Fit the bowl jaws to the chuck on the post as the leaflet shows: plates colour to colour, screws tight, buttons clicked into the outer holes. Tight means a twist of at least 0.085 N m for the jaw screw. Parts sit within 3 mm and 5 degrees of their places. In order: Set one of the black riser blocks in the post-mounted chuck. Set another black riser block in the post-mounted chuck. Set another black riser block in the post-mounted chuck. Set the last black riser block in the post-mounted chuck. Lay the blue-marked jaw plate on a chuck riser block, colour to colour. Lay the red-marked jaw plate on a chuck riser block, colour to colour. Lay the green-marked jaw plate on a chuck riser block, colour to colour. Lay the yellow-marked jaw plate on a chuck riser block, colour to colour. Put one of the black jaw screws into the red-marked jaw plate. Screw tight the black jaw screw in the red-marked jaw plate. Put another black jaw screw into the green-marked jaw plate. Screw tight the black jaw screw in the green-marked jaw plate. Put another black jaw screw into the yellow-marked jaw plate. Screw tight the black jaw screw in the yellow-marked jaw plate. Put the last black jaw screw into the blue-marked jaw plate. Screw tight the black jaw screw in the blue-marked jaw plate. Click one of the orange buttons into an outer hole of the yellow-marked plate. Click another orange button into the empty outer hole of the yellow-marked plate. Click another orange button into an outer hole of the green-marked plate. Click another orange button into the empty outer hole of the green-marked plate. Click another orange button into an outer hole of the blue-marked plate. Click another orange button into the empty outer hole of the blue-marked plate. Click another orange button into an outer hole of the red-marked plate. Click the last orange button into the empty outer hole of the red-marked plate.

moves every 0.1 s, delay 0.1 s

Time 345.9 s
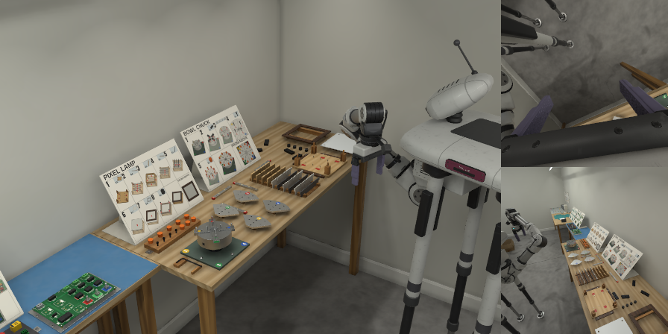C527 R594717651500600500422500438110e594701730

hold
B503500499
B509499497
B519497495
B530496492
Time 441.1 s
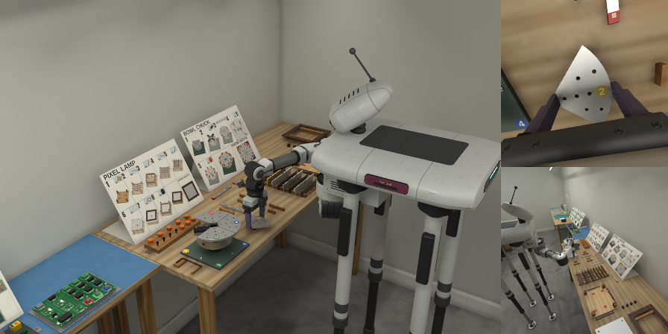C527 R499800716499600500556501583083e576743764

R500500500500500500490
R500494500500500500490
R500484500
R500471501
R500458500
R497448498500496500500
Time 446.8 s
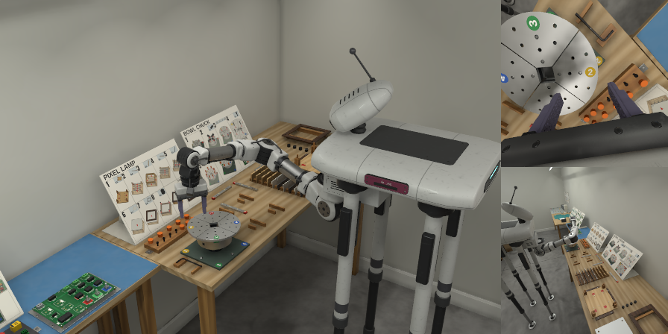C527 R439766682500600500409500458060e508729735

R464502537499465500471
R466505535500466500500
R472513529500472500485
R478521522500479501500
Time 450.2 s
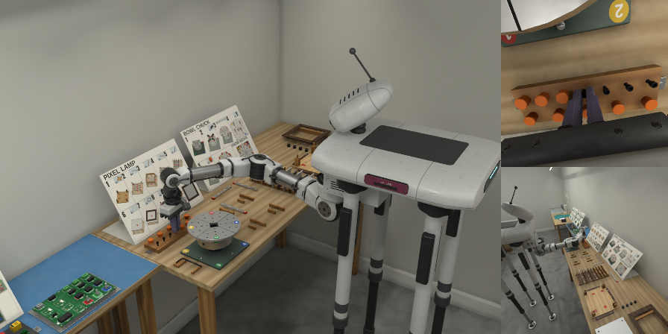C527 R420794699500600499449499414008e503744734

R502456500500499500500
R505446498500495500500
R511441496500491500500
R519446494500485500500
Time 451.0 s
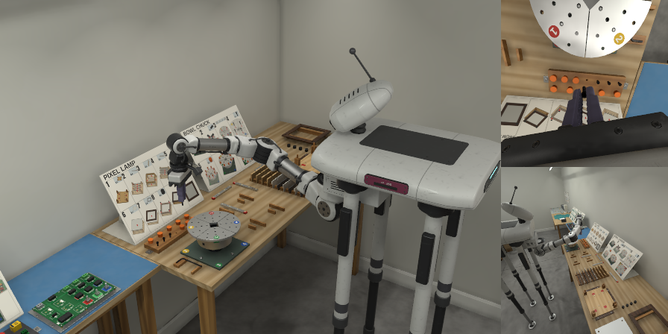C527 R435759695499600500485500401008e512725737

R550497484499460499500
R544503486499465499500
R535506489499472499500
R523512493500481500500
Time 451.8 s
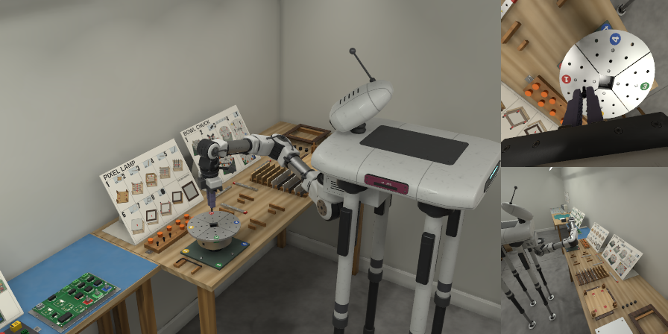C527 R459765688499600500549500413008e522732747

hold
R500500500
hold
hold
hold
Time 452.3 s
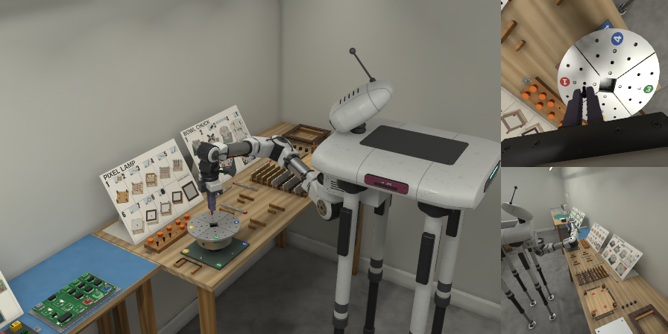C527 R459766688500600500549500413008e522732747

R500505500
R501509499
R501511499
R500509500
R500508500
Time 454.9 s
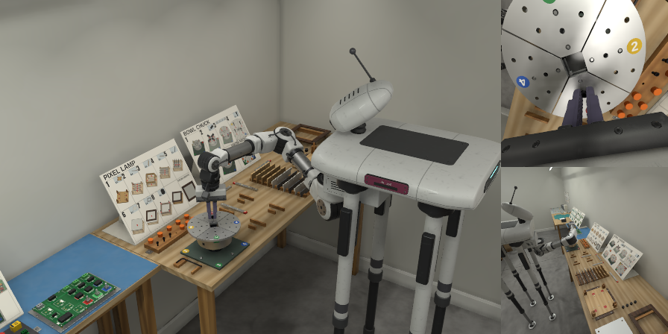C527 R459776688500600500401500512008e527722746

R499501500500562500500e499504501
R499501499500562500500e501499500
R499501499500562500500e499503501
R499501500500562501500e500499500
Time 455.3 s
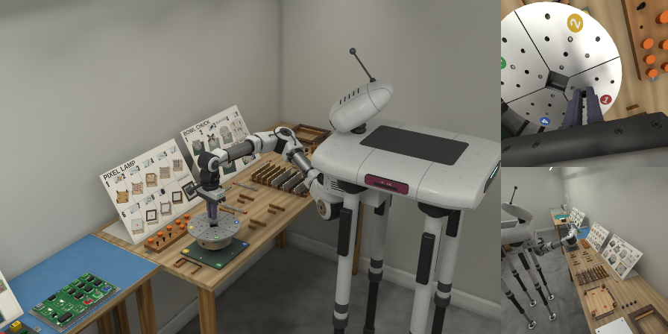C527 R459776688500600500446500584008e526723746

R499501500500562501500e499503501
R499501500500562500500e500500500
R499501500500562500500e498504500
R499501500500562500500e500500500
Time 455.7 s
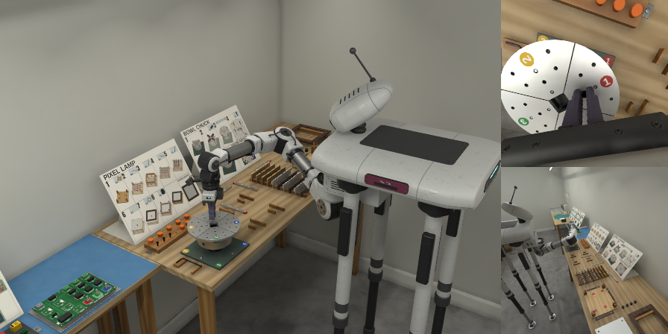C527 R459776688500600500520500598008e526723747

R499501500500561500500e500500500
R499501500500562500500e500499499
R499501500500562500500e499502500
R499501500500562500500e499502500
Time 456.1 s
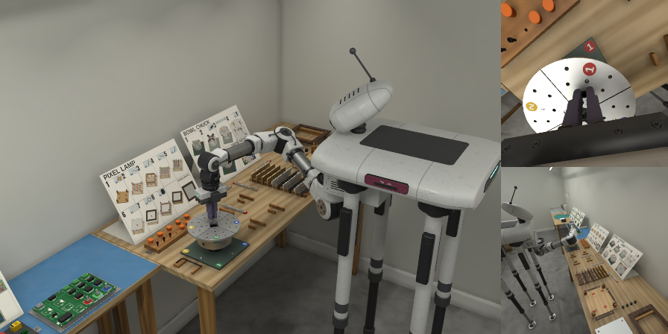C527 R459776688500600500593500537008e527723747

R499500500500562500500
R499500500500558500510
R499500500500537500509e503489497
R499500500500515500500
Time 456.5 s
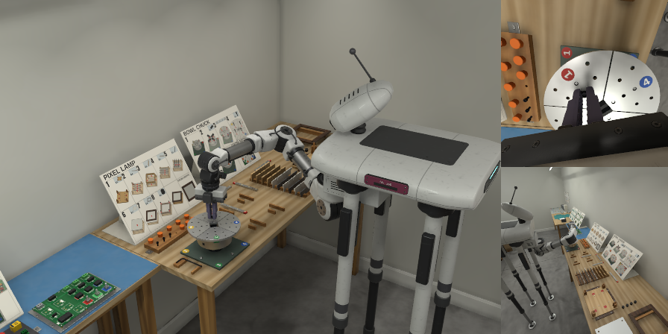C527 R459776688500600500590500457008e528719746

hold
R500500500
hold
hold
hold
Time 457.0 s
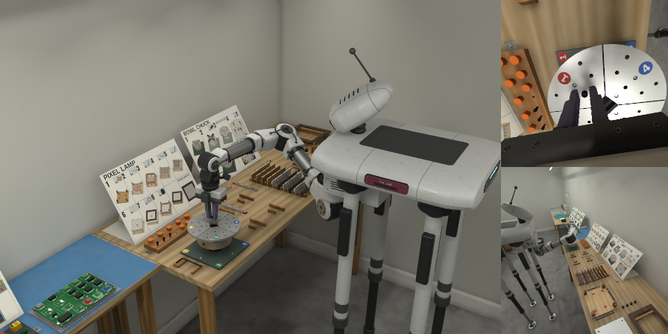C527 R459776688500600500588500452017e528719746

R500500500500475500500
R500499500500450500500
R500500500500438500500e493522505
R500500500500437500500
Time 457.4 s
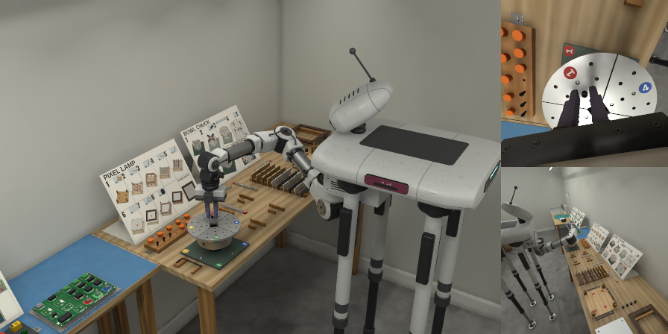C527 R459776688500600499600500505017e526725747

R500501500500437500500
R500500500500437500500
R500500500500437500500e493520502
R500500500500437500500e498507501
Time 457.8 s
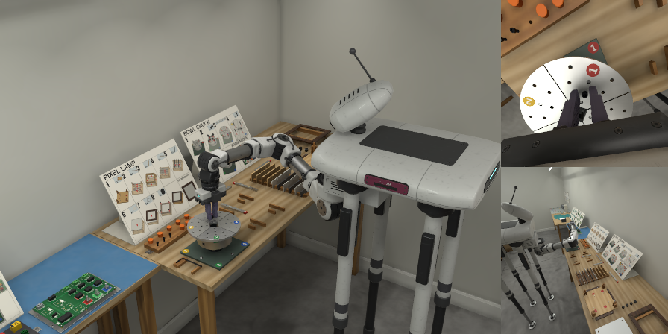C527 R459775688500600500558500582017e523733748

R500501500500437501500
R500500500500437501500e500500500
R500500500500437500500e501497500
R500500500500437500500
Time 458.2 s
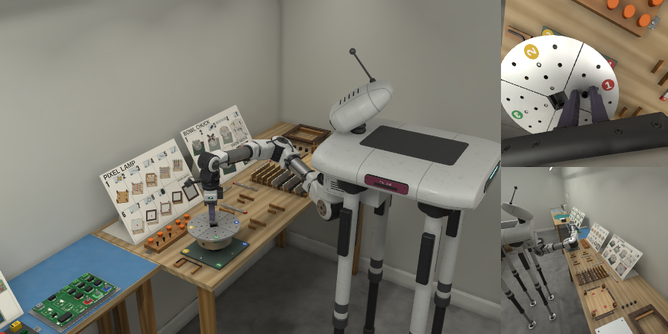C527 R459776688500600500473500596017e523733748

R500500500500437500500e500497499
R500500500500437500500
R500500500500437500500e499502500
R500500499499437500500e501498500
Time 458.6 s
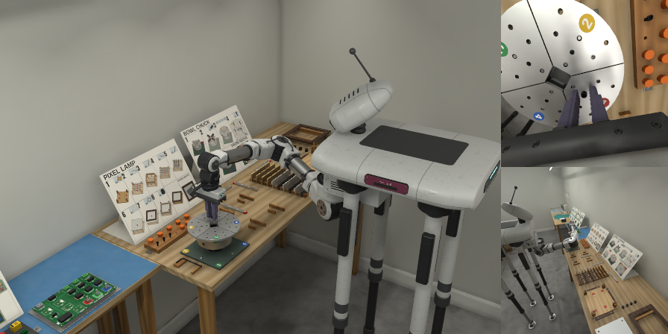C527 R459776688500600500408500539017e523734748

R500500500500437500500
R500500500500437500500e500500500
R500500500500437500500e500499500
R500500500500437500500
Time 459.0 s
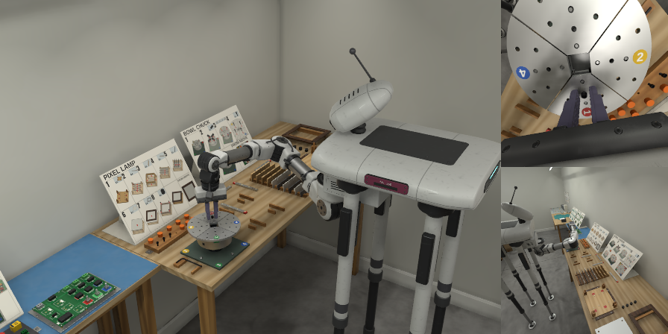C527 R459776688500600500412500452017e523733748

R500500500500437500500e501498500
R500501500500441500483
R500499501500462500500e501499500
R500500500500484500500
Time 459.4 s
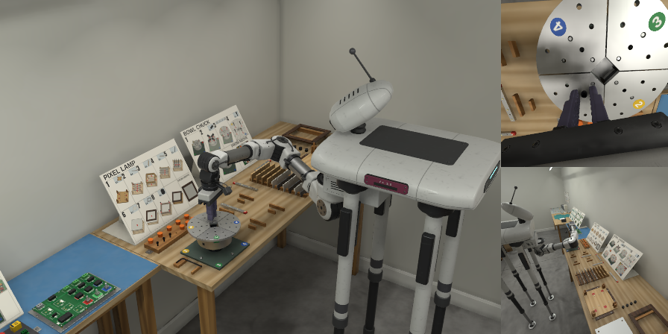C527 R459776688500600500470500405017e523734748

R500500500
hold
hold
R500500499500505500500
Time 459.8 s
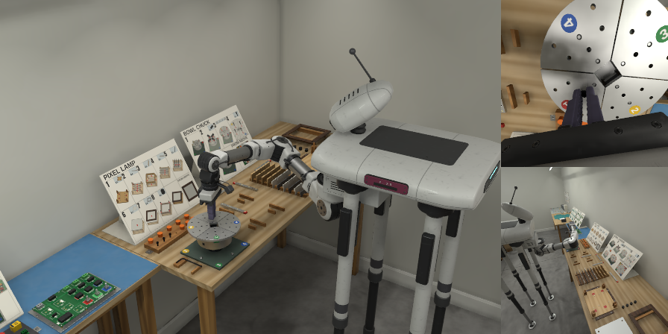C527 R459776688500600500472500404009e523733748

R500500499500525500500
R500500500500548500500
R500500500500560500500
R500500499500563500500
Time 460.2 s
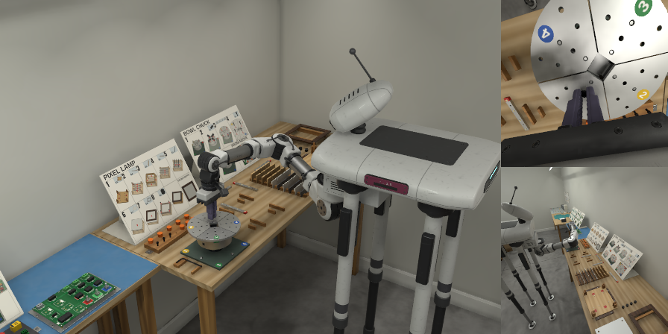C527 R459776688500600500426500433009e525729748

R500499499500563500500
R500499499500563500500e504487498
R500499499500563500500e502494499
R499499499500563500500e502495499
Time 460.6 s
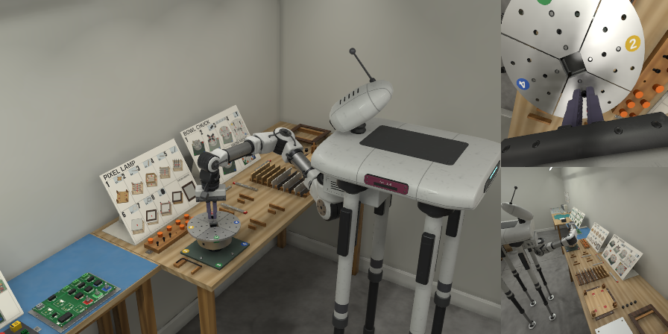C527 R459776688500600500401500516009e526724747

R499499499500563501500e500500500
R499499499500563501500e500499500
R499499499500563500500e499502501
R499499499500563500500
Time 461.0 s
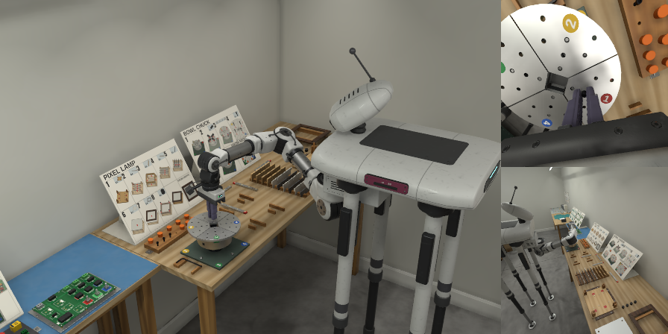C527 R459776688500600500451500587009e526723747

R499499499500563501500e500501500
R499499500500563501500
R499499500500563501500e499504501
R499499500500564500500e499501500
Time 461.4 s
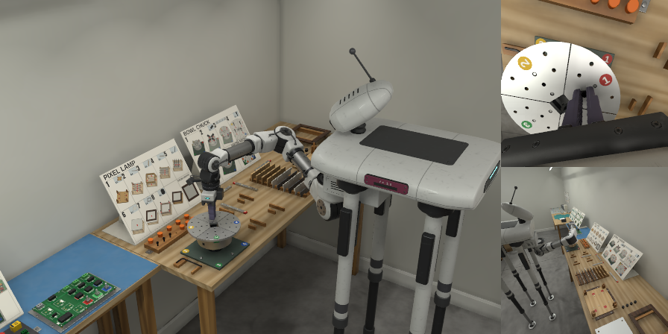C527 R459776688500600500527500596009e527722746

R499499500500563500500e498505501
R499499500500563500500e500498499
R499499500500563500500e498503500
R499499500500563500500e500497499
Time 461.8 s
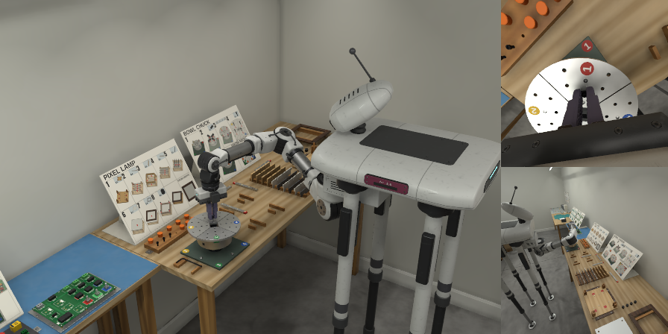C527 R459776688500600500596500529009e526723747

R499499501500563500500
R499499501501559500510
R499499501501539500508
R500499501500516500500
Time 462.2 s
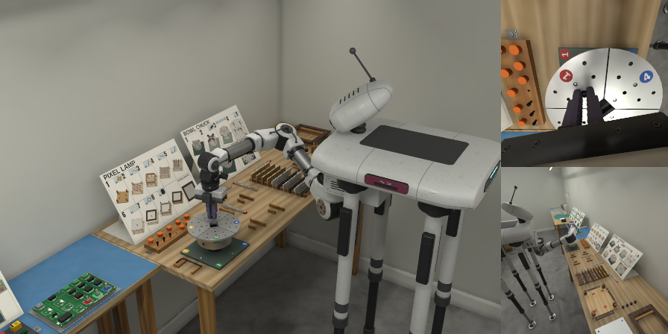C527 R459776688500600500589500454011e528718745

hold
R500499500
hold
hold
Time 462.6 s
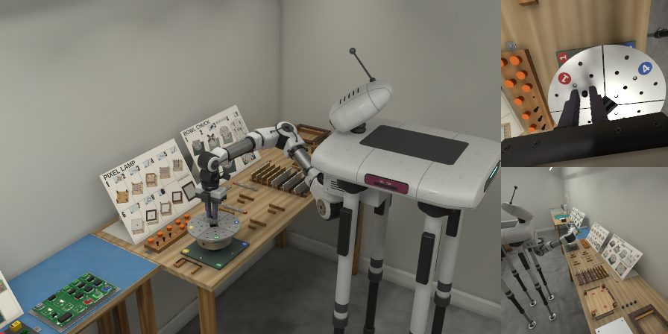C527 R459775688500600500588500452017e528717745

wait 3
R500501500500475500500e497512504
R500501500500450500500
R500501500500438500500
R500500500500437500500
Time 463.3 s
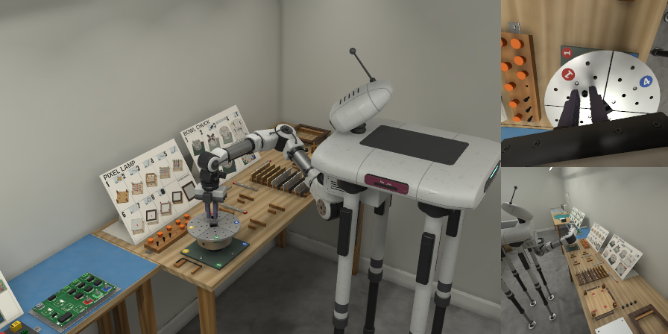C527 R459776688500600500600500494017e526723747

R501500499500437500500e493522504
R500500499500437500500
R500501500500437500500
R500500500500437500500
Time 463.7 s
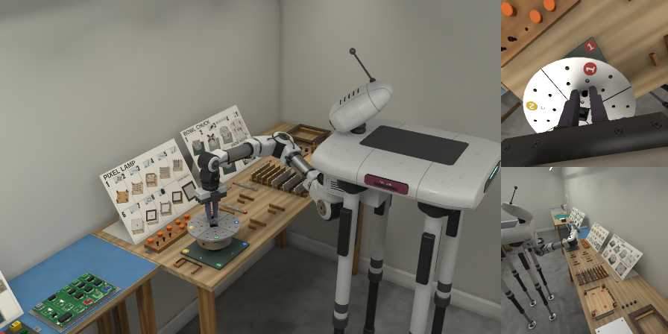C527 R459776688500600500575500567017e524730748

R500500500500437500500e500502501
R500500500500437500500
R500500500500437500500e501497500
R500501500500437500500e500500500
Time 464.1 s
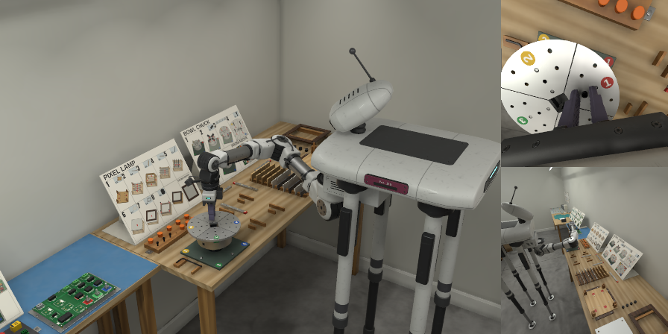C527 R459776688500600500483500599017e523733748

R500500500500437500500
R500500500499437500500e501499500
R500500500499437500500
R500499500500437500500e501497500
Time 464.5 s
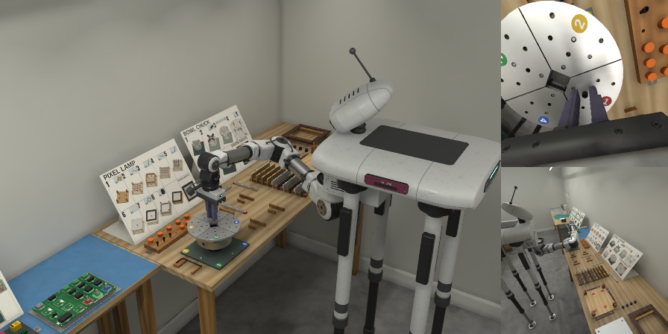C527 R459776688500600500413500549017e523733748

R500500500500437500500e500499500
R500500500500437500500
R500500500500437500500e501499500
R500500500500437500500
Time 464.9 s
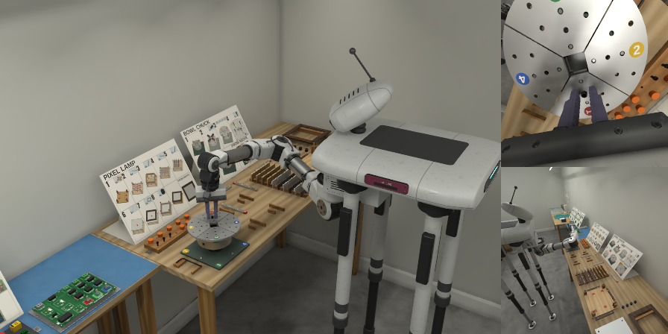C527 R459776688500600500407500462017e523733748

R500500500500437500500e501498500
R500500500499441500483e502495500
R500500500500462500500
R500500500500485500500
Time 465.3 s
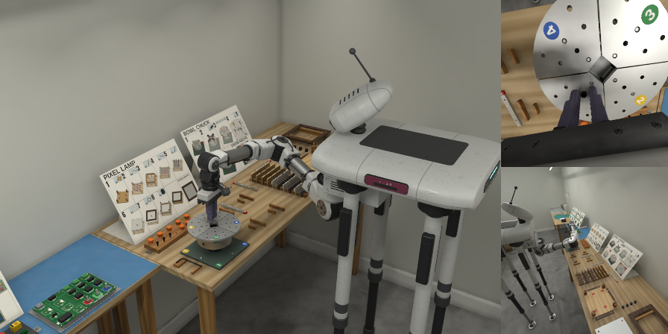C527 R459776688500600500467500406016e524732748

hold
R500500500500504500500
R500500500500525500500
R500500500500548500500
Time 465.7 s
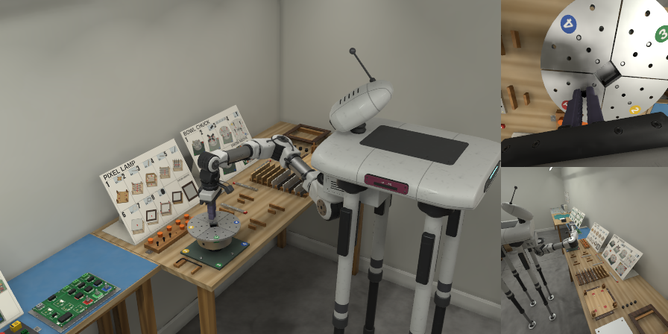C527 R459776688500600500467500406009e524731748

R500500500500560500500
R500500500500562500500
R499500500500563500500
R499500500500563500500e502492498
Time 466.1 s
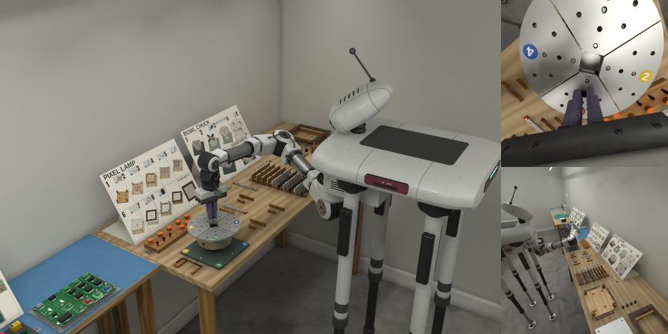C527 R459776688500600500408500461009e526724747

R499500500500563500500
R499500500500563500500e499501500
R499500500500563500500e500499499
R499500500500563500500e498505501
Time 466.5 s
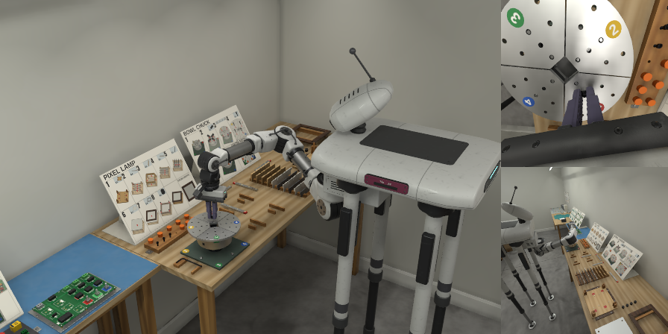C527 R459776688500600500407500538009e527723747

R499500500500563500500e499499499
R499500500500563500500e498504501
R499500500500563500500e500499499
R499500500500563500500e499500499
